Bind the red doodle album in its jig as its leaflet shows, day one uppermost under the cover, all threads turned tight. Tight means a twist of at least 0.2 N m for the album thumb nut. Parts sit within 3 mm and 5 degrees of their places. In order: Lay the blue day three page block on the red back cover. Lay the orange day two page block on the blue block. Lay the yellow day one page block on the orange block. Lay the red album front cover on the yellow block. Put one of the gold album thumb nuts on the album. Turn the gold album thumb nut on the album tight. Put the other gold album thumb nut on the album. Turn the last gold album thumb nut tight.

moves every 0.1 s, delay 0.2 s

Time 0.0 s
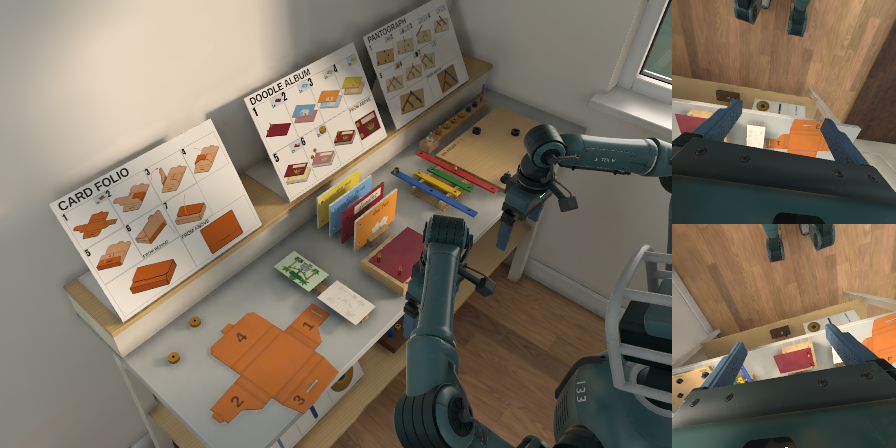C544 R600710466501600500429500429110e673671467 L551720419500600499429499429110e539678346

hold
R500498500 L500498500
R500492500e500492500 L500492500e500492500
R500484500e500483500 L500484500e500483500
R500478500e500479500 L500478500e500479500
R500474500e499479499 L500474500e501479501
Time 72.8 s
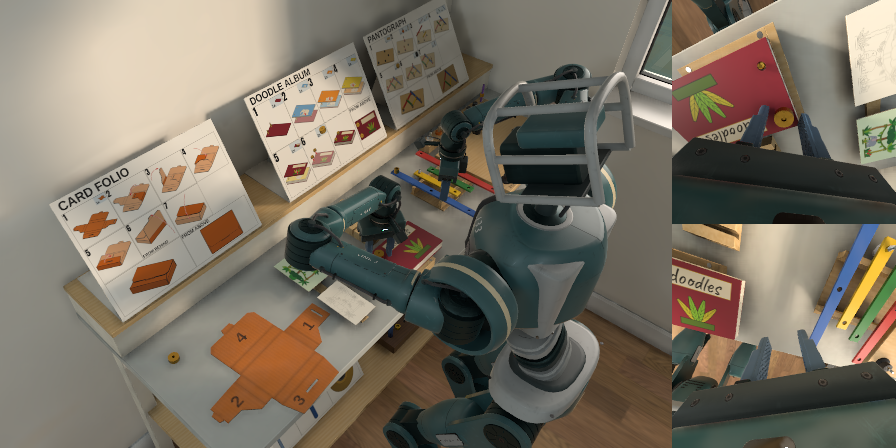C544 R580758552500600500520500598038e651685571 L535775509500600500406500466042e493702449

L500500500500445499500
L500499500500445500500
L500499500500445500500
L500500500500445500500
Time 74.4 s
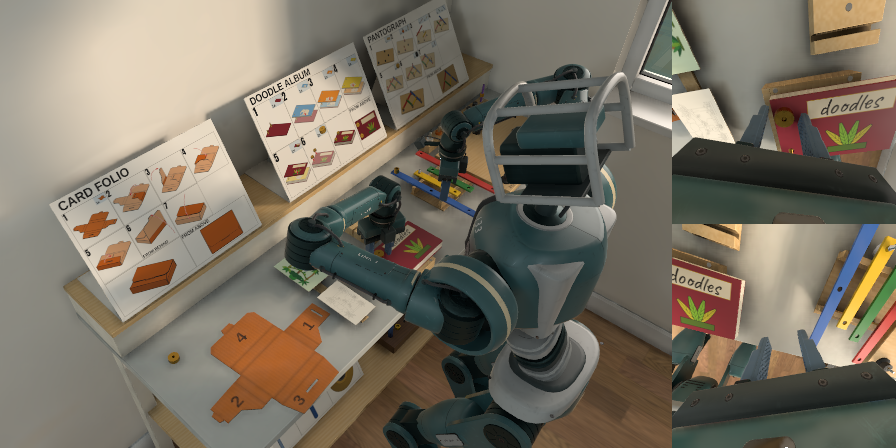C544 R580758552500600500520500598038e651685571 L535775509500600500585500552042e493701449

L500500500500449500460e501496501
L501500500500468500460
L500499500500488500460
hold
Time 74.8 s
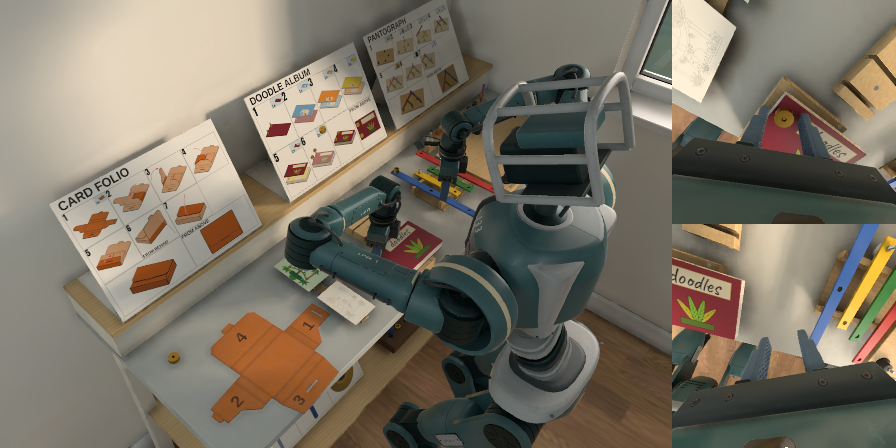C544 R580758552500600500520500598038e651686571 L535775509500600500521500598041e493700449

hold
hold
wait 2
L500500500500524500500
L500500500500547500500
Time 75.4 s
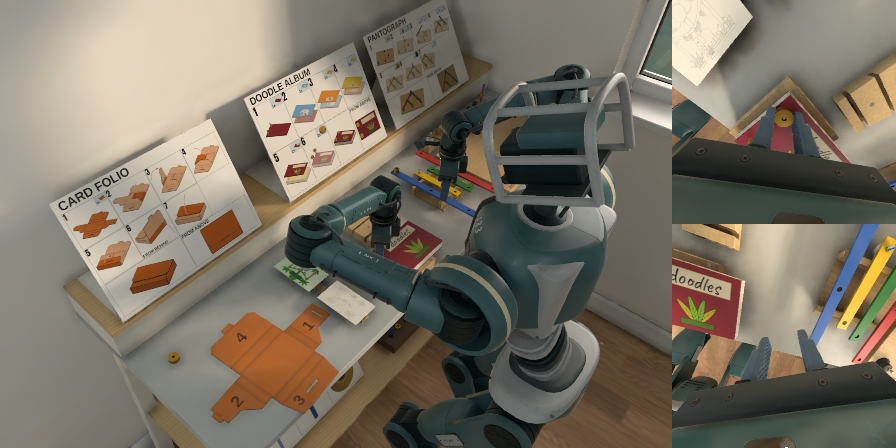C544 R580758552500600500520500598038e651686571 L535775509500600500510500599024e493700449

L500500500500555500500
L500500500500555501500
L500500500500556501500
L500500500500557501500
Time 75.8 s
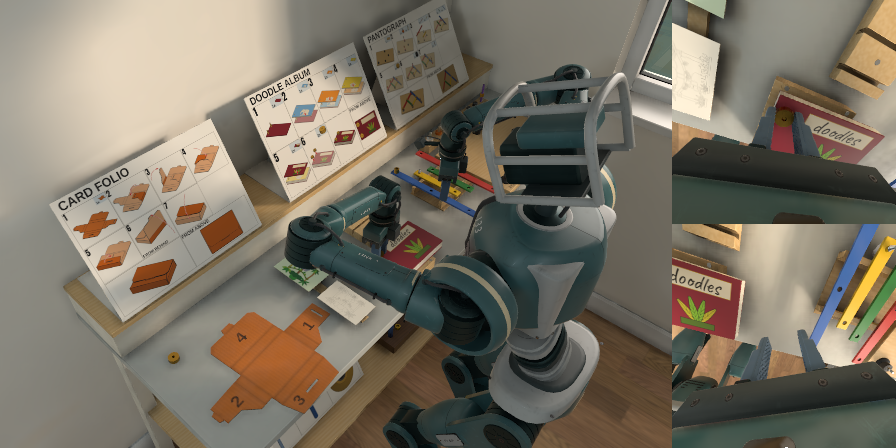C544 R580758552500600500520500598038e651686571 L535775509500600500562500579024e493701449

L500500500500556500500
L500500500500556500500e501497501
L500500500500556501500
L500500500500555501500
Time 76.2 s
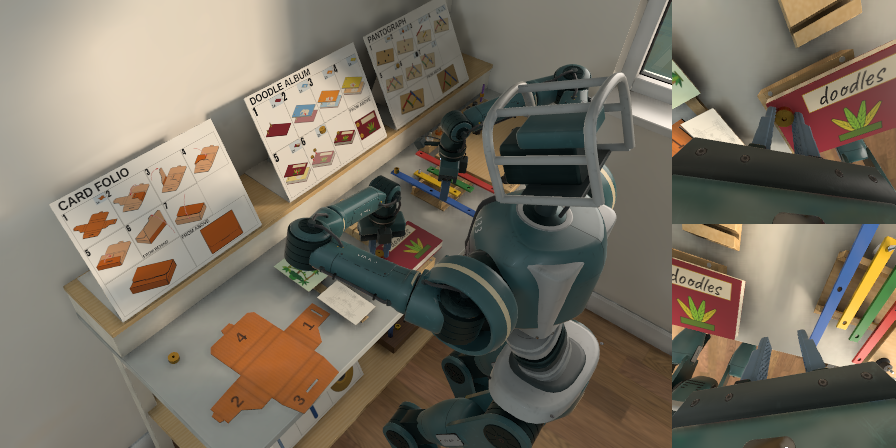C544 R580758552500600500520500598038e651686571 L535775509500600500600500506024e493702449

L500500500500555501500
L500500500500556501500
L501500500500556501500
L501500500500556500500
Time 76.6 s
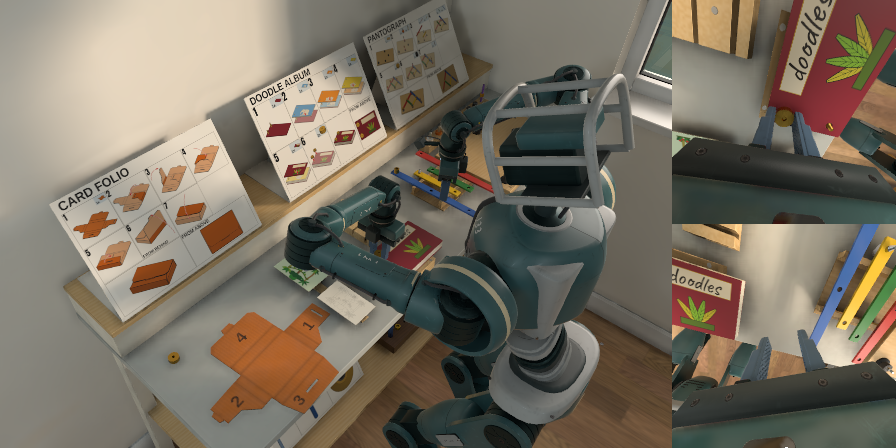C544 R580758552500600500520500598038e651686570 L535775509500600500571500429024e493701449

L501500500500556500500
L500500500500556500500e500498500
L500500500500556500500
L500500500500556500500
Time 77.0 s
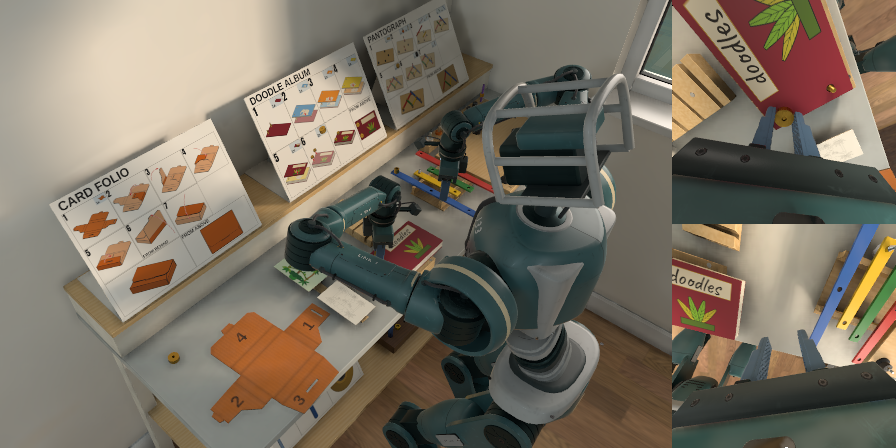C544 R580758552500600500520500598038e651686570 L535775509500600500494500400024e493702449

L500500500500556500500
L500500500500552501500
L500500500500533501500
L500500499500512500500
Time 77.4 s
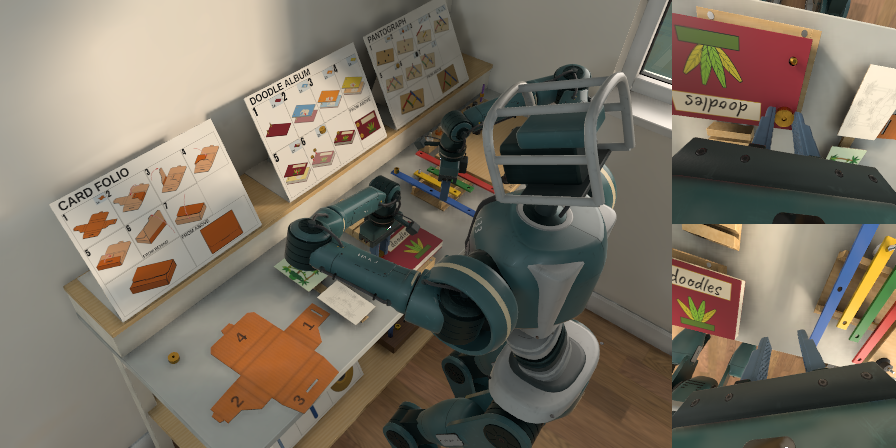C544 R580758552500600500520500598038e651686571 L535775509500600500421500438024e493702449

hold
hold
L500500500500523500500
L500500500500544500500
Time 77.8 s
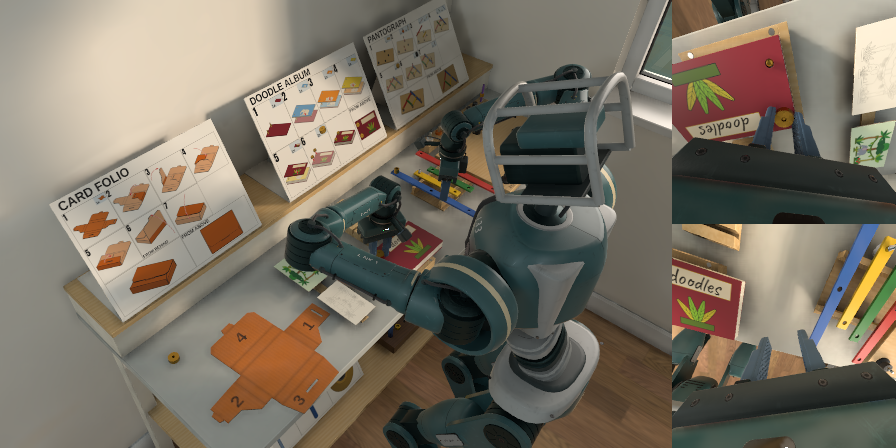C544 R580758552500600500520500598038e651686571 L535775509500600500407500463025e493702449

L500500500500552500500
L500500500500548501500e500497500
L500500500500531501500
hold
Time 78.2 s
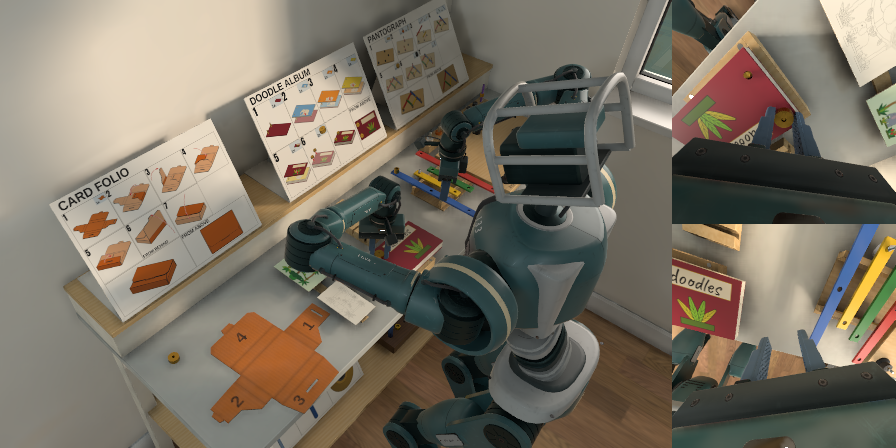C544 R580758552500600500520500598038e651686571 L535775509500600500401501514025e493703449

L500500500500502500500
hold
L500500500500500500513
hold
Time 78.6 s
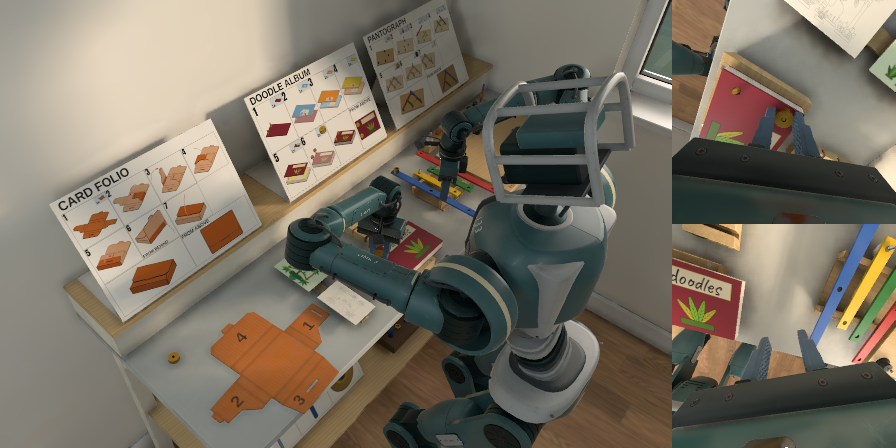C544 R580758552500600500520500598038e651685571 L535775509500600500408500540025e493702449

hold
hold
L500498500
L500485500
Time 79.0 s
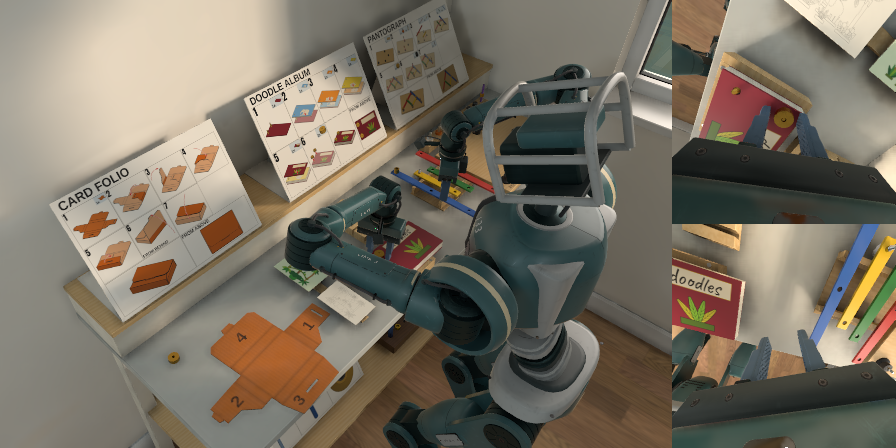C544 R580758552500600500520500598038e651685571 L535775509500600500408500540038e493702449

L497473499500498500500
L487473493500487500500
L477480486500476499500
L470489482500469499500
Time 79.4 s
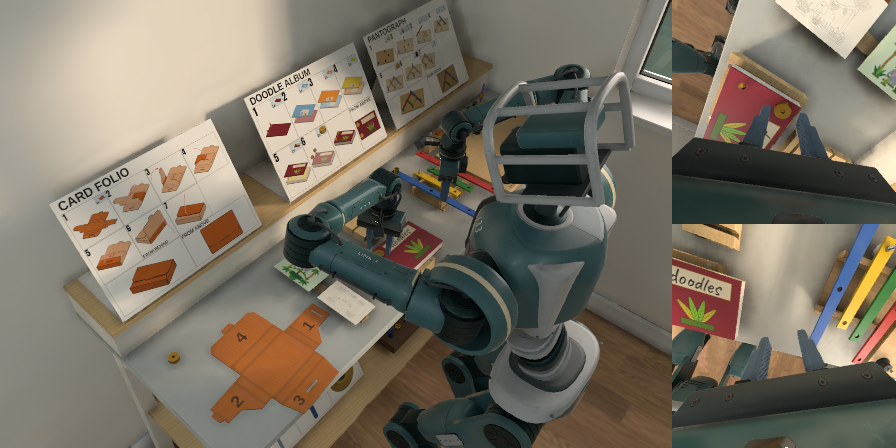C544 R580758552500600500520500598038e651685571 L534767508500600500407500537038e493699448

L467497481500466500500e489495470
L466500481500465500500e491496471
L466499481500465500500e492497470
L466499481499466500500
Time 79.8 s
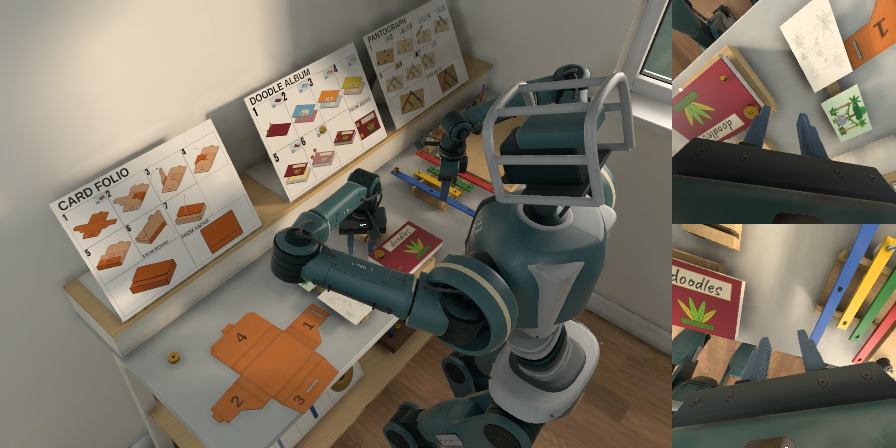C544 R580758552500600500520500598038e651686571 L521763501500600500401500489038e488695436

L467499481499466500500
L467499481500465500500
L466499480500465500500
L465499480500466500500
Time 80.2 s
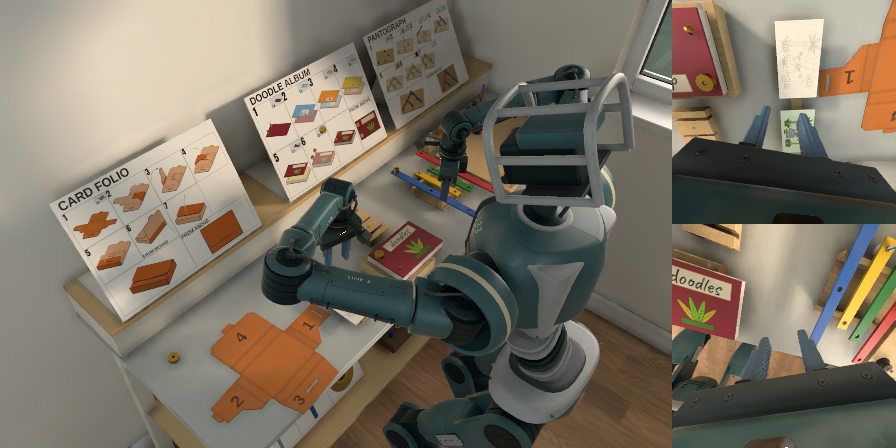C544 R580758552500600500520500598038e651686570 L506763492500600500420500440038e485695423

L463500479500466500500
L460501477500468501500e500500473
L456502475500471502500e501500475
L454504474500477503500e502501477
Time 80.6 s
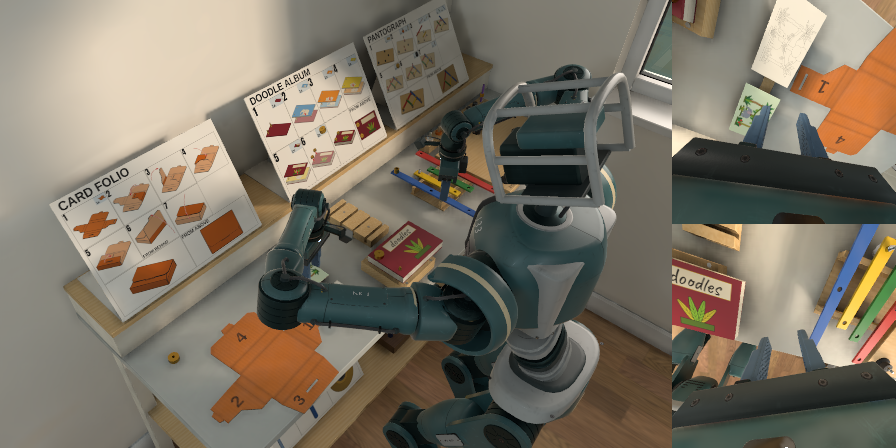C544 R580758552500600500520500598038e651686570 L490763483500600500461500408038e484696410

L453505473499482504500
L453504473499485504500
L453505473499486504500
L453506473499486505500
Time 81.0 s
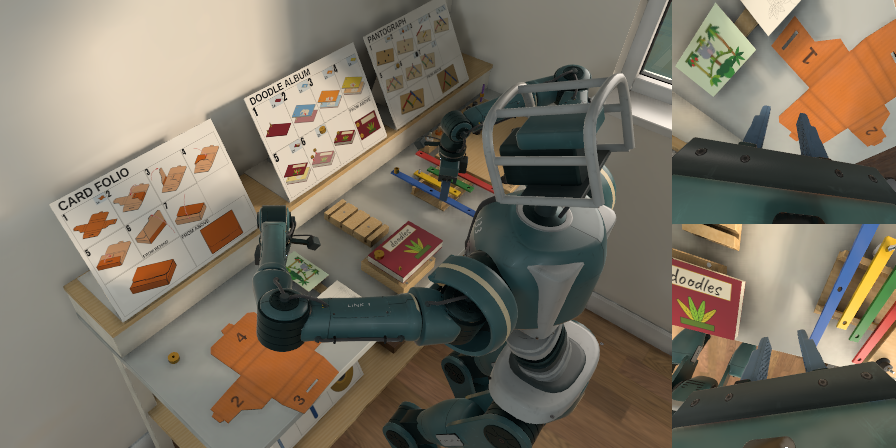C544 R580758552500600500520500598038e651686570 L470764472496600499493498400038e484696400

L453505473500486505500
L454505473500487504500
L454505473499487504500e500501499
L453505474499487505500e499501503
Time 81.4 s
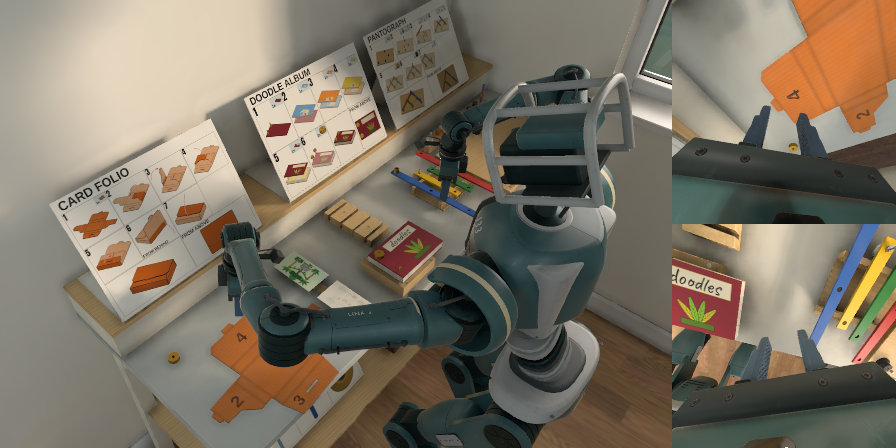C544 R580758552500600500520500598038e651686570 L449767460490599497515498401038e485699394

L453504474499487505500e499502505
L454505473499486504500
L456508474500487504500
L464518479500490504500
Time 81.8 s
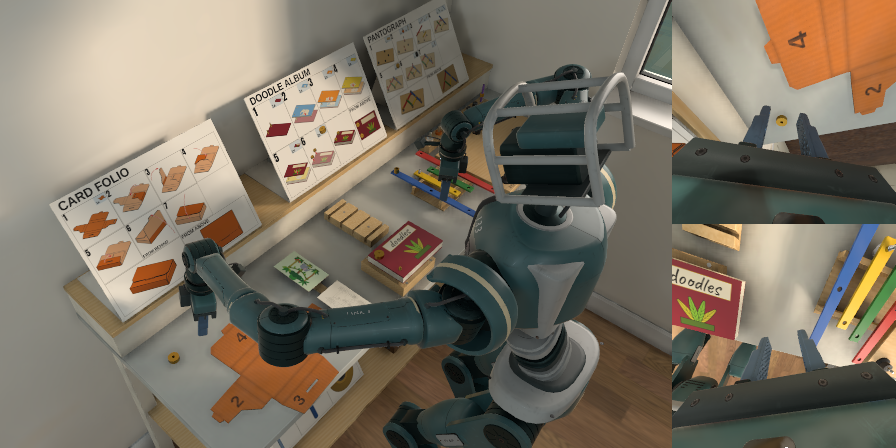C544 R580758552500600500520500598038e651686571 L429769448485599493535498406038e485700395

L473528486499493503500
L486531494499496502500
L496528499
L500517501
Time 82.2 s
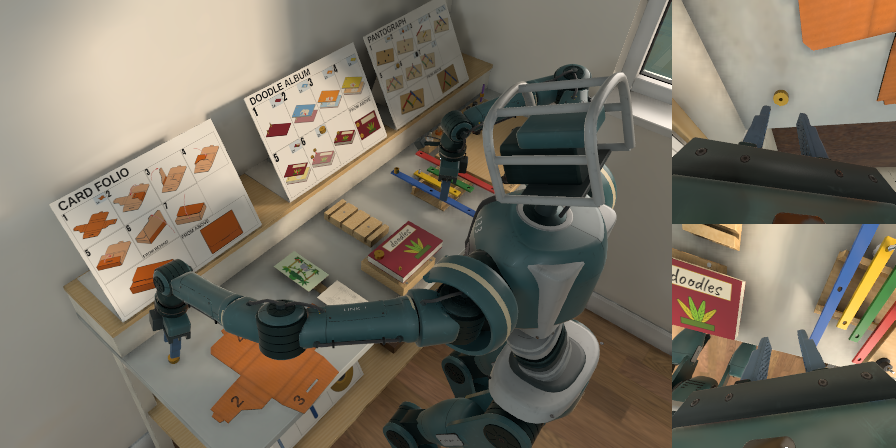C544 R580758552500600500520500598038e651686571 L415778439483598490548499412038e484705401

L500506501
hold
hold
hold
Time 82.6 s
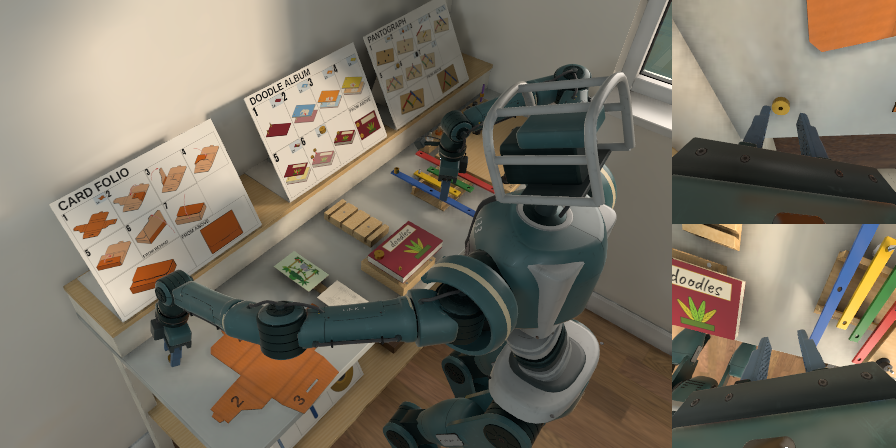C544 R580758552500600500520500598038e651686571 L414784439482598489548499412038e483709404

L500504503
L499509505501500500500
L499511504
L499510501
L500506500
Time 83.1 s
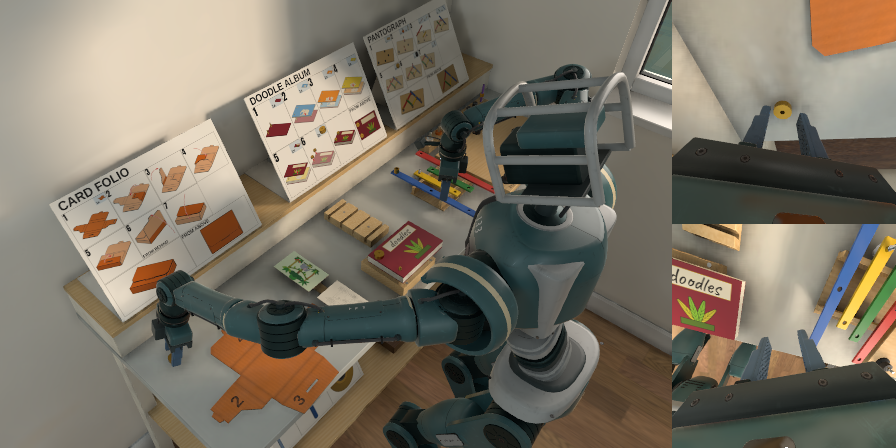C544 R580758552500600500520500598038e651686571 L414786441482598490548500412038e483710405

hold
hold
L500500500500500500462
hold
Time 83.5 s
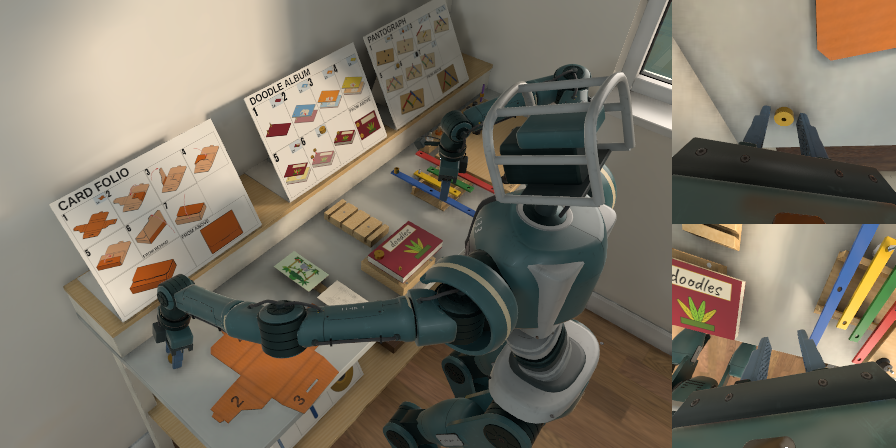C544 R580758552500600500520500598038e651686571 L414789441482598490548500412038e483711406

hold
hold
hold
hold
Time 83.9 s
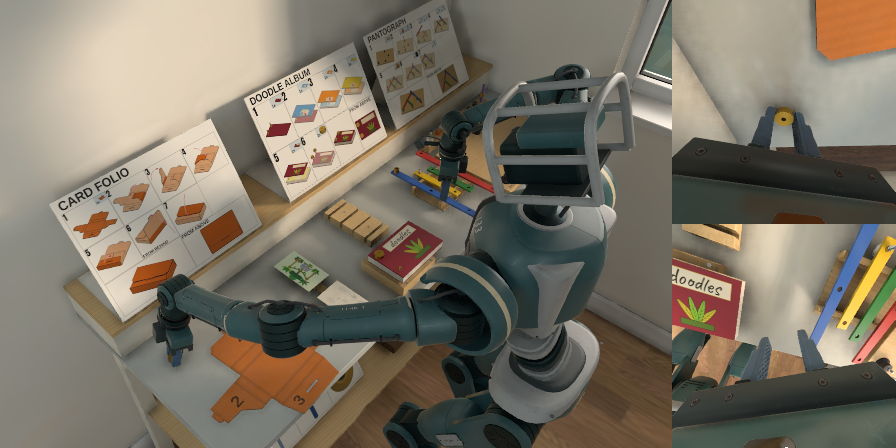C544 R580758552500600500520500598038e651686571 L414789441482598490548500412025e483711406

L500484500
L501467501
L508455503500495500500
L517456507500489500500
L532470513500481500500
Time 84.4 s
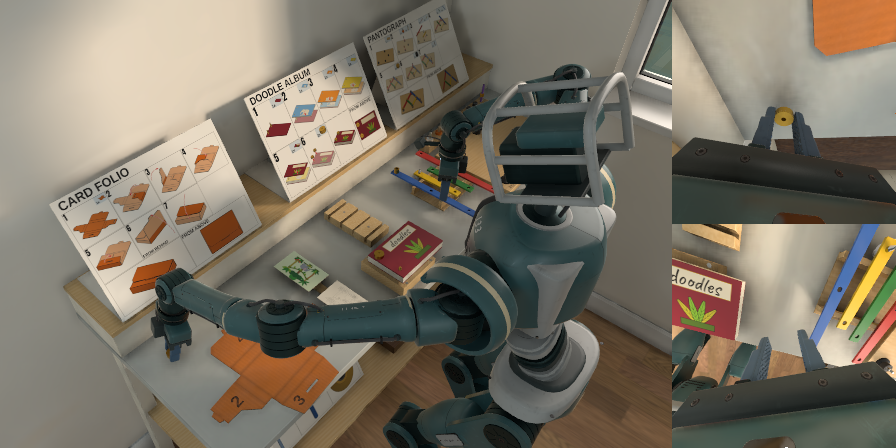C544 R580758552500600500520500598038e651686571 L414782441482598490548500412025e483708404

L545487519500473499500e502485493
L550496522500470499500
L552498524500469499500
L553499523500468499500
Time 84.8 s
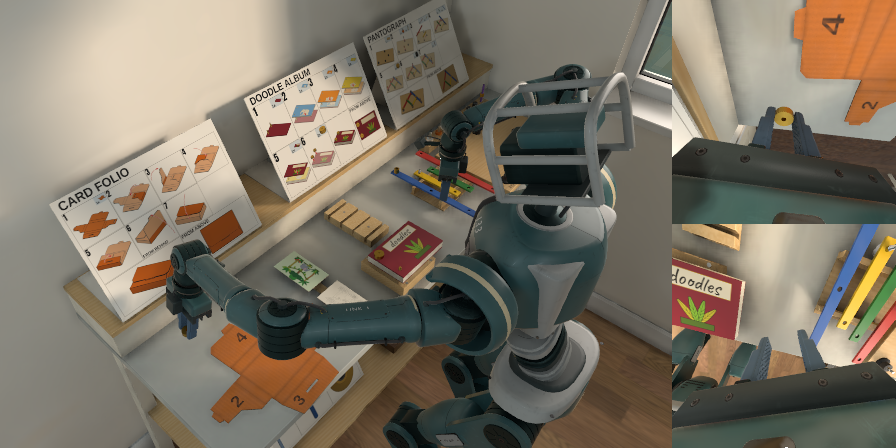C544 R580758552500600500520500598038e651686571 L427768446485598486570501428025e484700399

L554499523500468499500
L553499523500468499500
L553498524501468499500
L554499524501468499500e499496512
